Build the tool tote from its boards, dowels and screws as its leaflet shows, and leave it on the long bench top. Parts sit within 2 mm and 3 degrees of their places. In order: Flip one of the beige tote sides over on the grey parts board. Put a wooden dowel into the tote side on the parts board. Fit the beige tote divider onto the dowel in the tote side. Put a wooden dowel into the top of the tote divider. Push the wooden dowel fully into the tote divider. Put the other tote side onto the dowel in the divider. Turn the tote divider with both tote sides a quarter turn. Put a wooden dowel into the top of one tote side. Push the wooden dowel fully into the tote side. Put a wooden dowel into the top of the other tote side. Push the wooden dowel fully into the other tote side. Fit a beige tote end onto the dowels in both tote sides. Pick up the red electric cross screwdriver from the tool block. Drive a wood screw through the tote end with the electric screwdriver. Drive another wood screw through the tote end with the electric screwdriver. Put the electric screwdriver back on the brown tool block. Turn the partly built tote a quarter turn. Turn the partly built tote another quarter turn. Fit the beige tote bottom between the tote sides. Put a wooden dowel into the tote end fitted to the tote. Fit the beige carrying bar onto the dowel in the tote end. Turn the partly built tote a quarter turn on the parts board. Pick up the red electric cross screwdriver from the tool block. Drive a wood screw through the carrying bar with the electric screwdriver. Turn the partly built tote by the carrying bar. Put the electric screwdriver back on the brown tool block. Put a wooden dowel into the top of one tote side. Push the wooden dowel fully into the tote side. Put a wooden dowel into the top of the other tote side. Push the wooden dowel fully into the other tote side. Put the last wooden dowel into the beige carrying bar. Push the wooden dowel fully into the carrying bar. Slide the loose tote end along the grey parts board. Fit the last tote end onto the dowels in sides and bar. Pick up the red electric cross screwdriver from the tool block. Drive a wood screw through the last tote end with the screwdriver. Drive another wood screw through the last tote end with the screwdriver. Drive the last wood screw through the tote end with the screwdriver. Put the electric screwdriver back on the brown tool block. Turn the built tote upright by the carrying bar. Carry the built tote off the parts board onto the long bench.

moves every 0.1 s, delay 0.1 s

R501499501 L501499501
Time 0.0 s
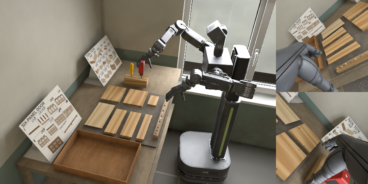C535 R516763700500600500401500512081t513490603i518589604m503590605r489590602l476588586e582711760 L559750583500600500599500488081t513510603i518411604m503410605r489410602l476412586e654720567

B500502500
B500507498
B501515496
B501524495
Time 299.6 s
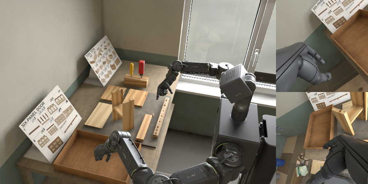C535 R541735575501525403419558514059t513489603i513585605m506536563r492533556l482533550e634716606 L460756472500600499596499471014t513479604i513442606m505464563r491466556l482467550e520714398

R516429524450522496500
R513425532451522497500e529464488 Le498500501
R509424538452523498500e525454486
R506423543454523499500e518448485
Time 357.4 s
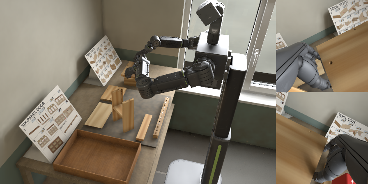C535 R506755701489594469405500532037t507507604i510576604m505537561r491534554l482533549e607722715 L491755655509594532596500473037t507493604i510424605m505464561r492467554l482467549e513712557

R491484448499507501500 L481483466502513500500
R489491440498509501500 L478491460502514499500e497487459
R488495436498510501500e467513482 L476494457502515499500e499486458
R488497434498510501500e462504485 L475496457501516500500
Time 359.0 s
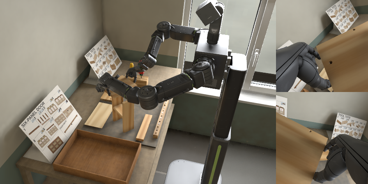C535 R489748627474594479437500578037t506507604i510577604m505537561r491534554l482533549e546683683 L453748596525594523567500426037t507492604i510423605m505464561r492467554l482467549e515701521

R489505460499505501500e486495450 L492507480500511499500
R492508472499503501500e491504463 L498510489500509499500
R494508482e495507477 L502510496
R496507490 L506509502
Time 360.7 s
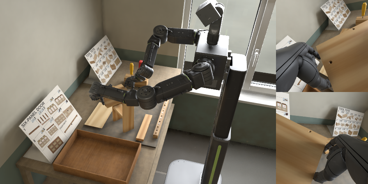C535 R487754611473594480446502584037t506507604i510577604m505537561r491534554l482533549e539682663 L447754584528594518558498419037t507492604i510422605m505464561r492467554l482467549e514704525

R498504497 L509505506
R498504497 L509505506
R497502497
R497502497 L509503506
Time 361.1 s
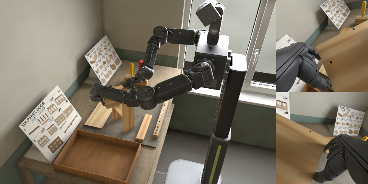C535 R487756611473594480446503584037t506507604i510577604m505537561r491534554l482533549e539683663 L447756584528594517558498418037t507492604i510422605m505464561r492467554l482467549e514705526

R497502497
hold
hold
hold
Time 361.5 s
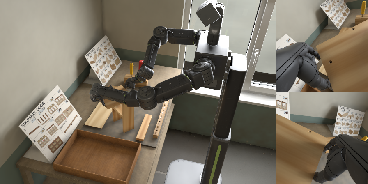C535 R487756612473594480446502584037t506507604i510577604m505537561r491534554l482533549e539684663 L447757584528594517558498419037t507492604i509422604m505464561r492467554l482467549e514705526

R499501498 L507500505
R500500499e500497501 L505500504i503506501
R504499501t506498501i503497501e500494501 L501500502t505503500i503505501
R507498504t506497501i503498501m500500501r500500501l500500501e501489504 L498499499t505504500i503503501m500500501r500500501l500500501
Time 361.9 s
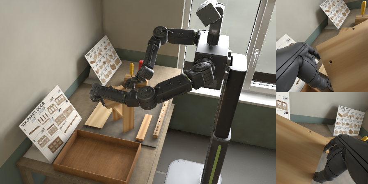C535 R487756612473594480446502584037t507507604i510577604m505537561r491534554l482533549e539683663 L447757584529594517557498418037t508492604i510422605m505464561r492467554l482467549e514705526

R511495506t505496501i502500501e501487504 L496496496t505504500i503501501
R511491507t504496500e502483506 L495491494t503504500i502499500m500500501l500500501
R507487504t502492500i501507500e502484504 L496485495t501502500l500500501
R500486501500499500500t501488499i501511499 L498481497
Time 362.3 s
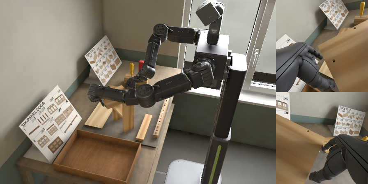C535 R489755613473594479445503583041t512503605i512576605m505537562r492534555l482533550e539679664 L445756583530594517556497417040t513496604i513424606m505464562r492467555l482467549e513704530

R491488495t500488499i501511499 L500480499
R485492491501499501500i500507499e498507492 L501480500
R480496488e497515489 L501482500
R480499488502499501500e497523489 L502485500
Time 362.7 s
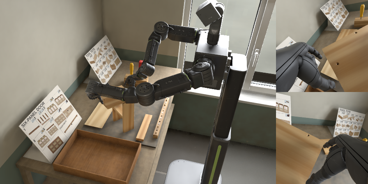C535 R487751612473594479444502583060t513490603i513589604m505537562r492534555l482533550e539676663 L444750582530594517555497417041t513497604i513424605m505464562r492467555l482467550e512701529

R484500490e497520489 L503489501
R489501493e499516492 L503492501
R495500497e499511495
Re500506499
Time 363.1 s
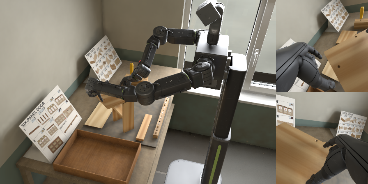C535 R481751608473594481443500582061t513489603i513589604m505537562r492534555l482533550e538683660 L444746582530594517555497417041t513497604i513424605m505464562r492467555l482467550e512699528

hold
hold
hold
hold
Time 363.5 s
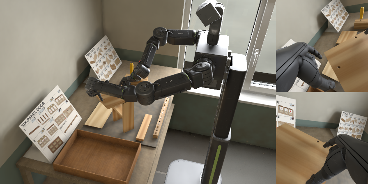C535 R480751608472594480443500582061t513489603i513589604m505537562r492534555l482533550e538684660 L444746582530594517555497417041t513497604i513424605m505464562r492467555l482467550e512699528

hold
L503499501
R501500502
hold
L503499501
R502499501
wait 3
R502500501
R502502501
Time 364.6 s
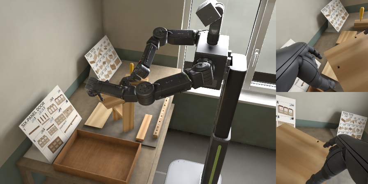C535 R480751608472594480443500582061t513489603i513589604m505537562r492534555l482533550e538684660 L444746582530594517555497417041t513497604i513424605m505464562r492467555l482467550e512700528

R502505501
R502506501
R502506501
R502506501
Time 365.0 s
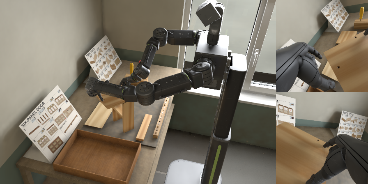C535 R480753608472594480443500582061t513489603i513589604m505537562r492534555l482533550e538685660 L444746582530594517555497417041t513497604i513424605m505464562r492467555l482467550e512700528

R502507501e500512499
R502508501
R501510500t499501500
R501511500t498501500
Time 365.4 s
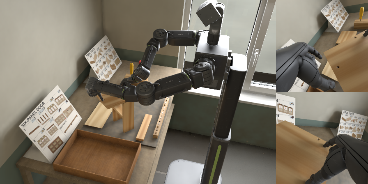C535 R480754608472594480443500582062t514489603i514590604m505537562r492534555l482533550e539687660 L445745582530594517555497417041t513497604i513424605m505464562r492467555l482467550e512700528

R501513500
R501514500501500500500t497501500i498499500
R500516500i498498500
R500518499t495502500e501515495
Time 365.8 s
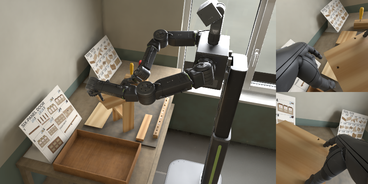C535 R480755608472594480443500582062t515489603i514590604m505537562r492534555l482533550e539688660 L445745582530594517555498417041t513497604i513424605m505464562r492467555l482467550e512700528

R500520499i497498500e501517495
R499500500500500500500t494503500e500499500
Rt493503500e499496498
Rt492503500i496496501
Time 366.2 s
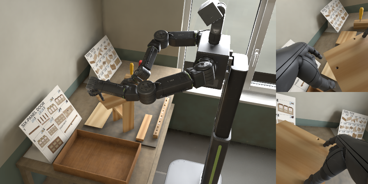C535 R481755608471594480443500582063t517489603i515591603m505537562r492534555l482533550e539689661 L445745582530594517555498417041t513497604i513424605m505464562r492467555l482467550e512699529

R501501500t494503500i498496501
R503502501501500500500t495504500i499494501
Rt497505501i501493502
Rt497505500i501493502
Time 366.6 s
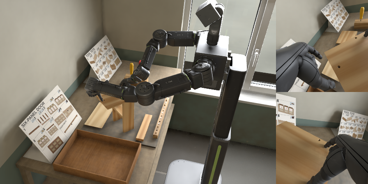C535 R480755608471594480443500582061t511489602i511589603m505537562r492534555l482533550e539688660 L444746582530594517555497417041t513497604i513424605m505464562r492467555l482467550e512700528

R502502501i501492503
R502500500t497505501i500491503
R502497500i501491502e499495496
R502492500i501491502e499488496
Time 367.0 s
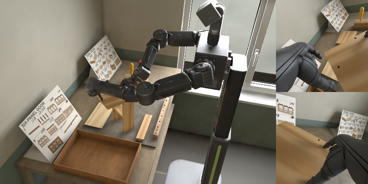C535 R480755608472594480443500582058t511491602i512586604m505537562r492534555l482533550e539688660 L444746582530594517555497417041t513497604i513424605m505464562r492467555l482467550e512700528

R503487500501500500500t500502500e499484497
R504483500t503497500i500505499e500485499
R504483500i500510498e500485498
R503486501500500499500t503496500i500510497e500486498
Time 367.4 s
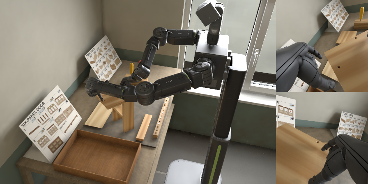C535 R480751608472594481443499582052t510493603i513578606m505537562r492534555l482533550e538683660 L444746582530594517555497417041t513497604i513424605m505464562r492467555l482467550e512700528

R502490501i500506498e500491498
R502494501
hold
hold
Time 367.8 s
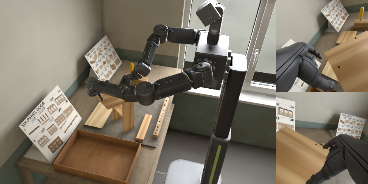C535 R481748608473594481443500582059t513489603i513585605m505537562r492534555l482533550e539679659 L444746582530594517555497417041t513497604i513424605m505464562r492467555l482467550e512700528

hold
hold
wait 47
R503498507501499500500 L506495500
R505497515501498500500 L511489498
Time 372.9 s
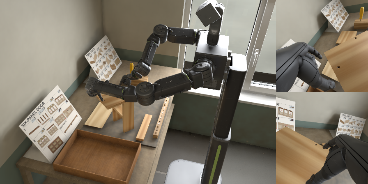C535 R481747608473594481443500582059t513489603i513585605m505537562r492534555l482533550e539679659 L444746582530594517555497417041t513497604i513424605m505464562r492467555l482467550e512700528

R508494529502496499500e505485523 L519480496
R511492540502494498500e509473531 L526472494
R513490551503492498500e514468539 L532465492
R515490557504490497500e519473547 L536461491
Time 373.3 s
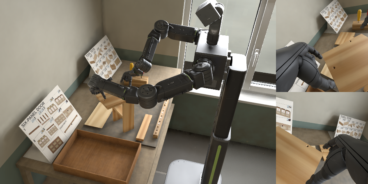C535 R483746618475595482439499579059t513489603i513585605m505537562r492534555l482533550e540675666 L450739580529594517555497417041t513497604i513424605m505464562r492467555l482467550e514698520

R516490561504490497500e523480551 L538459490
R516489562504490497500e527483551 L538458490
R516489562504490497500e531489552 L536460491
R515489561504490497500 L533464492
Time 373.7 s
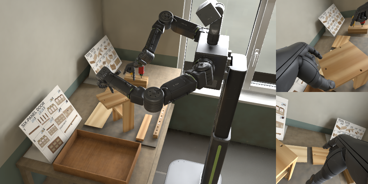C535 R488742638480596484430497571059t513489603i513585605m505537562r492534555l482533550e548666683 L462725577529594517556498417041t513497604i513424605m505464562r492467555l482467550e520693507

R515490561505490497500 L526471494
R515490560505490497500 L519479496
R516490560504490497500e544503545 L511489498
R516489560504490497500e547510544
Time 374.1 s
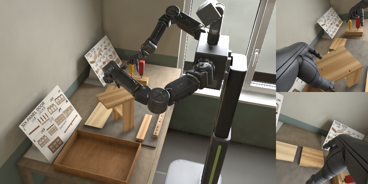C535 R493739659485598487421496562059t513489603i513585605m505537562r492534555l482533550e561663700 L470716574529594517556498417041t513497604i513424605m505464562r492467555l482467550e525689500

R515489561504490497500e549511540 L502498500
R515490561504490497500e548513534
R515491557504491497500e546511528
R514491551504492497500
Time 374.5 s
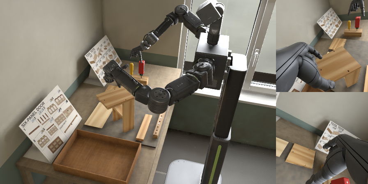C535 R499735680490599489414497551059t513489603i513585605m505537562r492534555l482533550e578666715 L471716574530594517555497417041t513497604i513424605m505464562r492467555l482467550e525689499

R511493540503494498500
R507494528502495499500e521510510
R504497515e512508506
Re505506503
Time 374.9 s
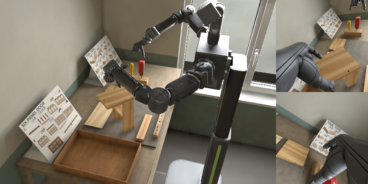C535 R502733693493599492411497545059t513489603i513585605m505537562r492534555l482533550e590669721 L471716574530594517555497417041t513497604i513424605m505464562r492467555l482467550e525689500

R502499501501500500500
hold
hold
hold
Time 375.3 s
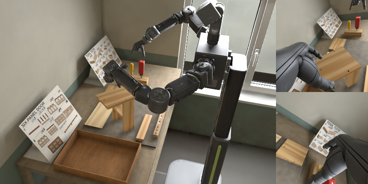C535 R502733694493599492410497544059t513489603i513585605m505537562r492534555l482533550e592670722 L471716574530594517555497417041t513497604i513424605m505464562r492467555l482467550e525689500

hold
hold
R501500499 L500499499
hold
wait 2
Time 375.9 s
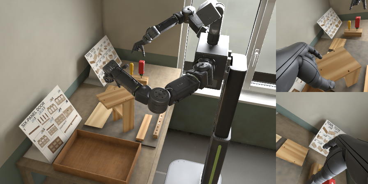C535 R502733694493599492410497544059t513489603i513585605m505537562r492534555l482533550e592670722 L470716574530594517555497417041t513497604i513424605m505464562r492467555l482467550e525689500

hold
L502500500
R501503500e498504499 L502503500e499503501
R501510500e498511499 L502510500e499510501
R501518500e498520499 L501518500e499519502
R501526500e498527500 L501526500e499526502
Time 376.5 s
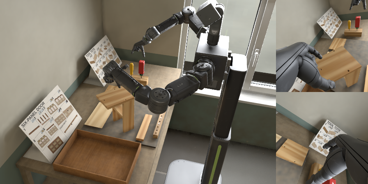C535 R502734694493599492410497544059t513489603i513585605m505537562r492534555l482533550e592672722 L471717574530594517555497417041t513497604i513424605m505464562r492467555l482467550e525690500

R501531500e497529500 L501531500e499528502
R501530500e497527500 L501530500e499527501
R501525500e498524499 L502526500e499525501
R502525499e498525499 L502525500e499526501
